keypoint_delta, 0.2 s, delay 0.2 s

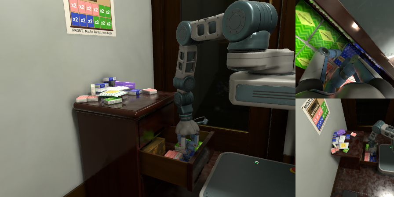R 182 478 891, 9 99 -13, -55 -5 -83, 37, tips 0 -27 159, -23 0 97, 0 29 158, 15 0 129. Base. Camera 793, -1 23 97, 100 4 0

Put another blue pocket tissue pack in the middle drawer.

R500512500497500497502500505t500502499i499500501m500497499r503500497 B500500500
